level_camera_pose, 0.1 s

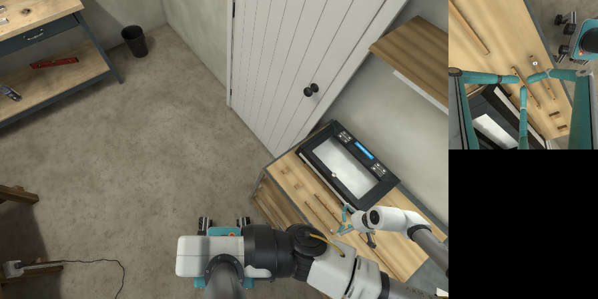R 529 1041 86, 1 100 2, -90 0 43, 17, tips 0 -15 167, 13 7 167, -13 8 168. Base. Camera 1949, -1 92 40, 100 1 0
R632760271501600502410500543017t500500500i500500500m500500500 B500500500

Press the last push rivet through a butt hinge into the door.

R626772267500600502409499542017i501500500
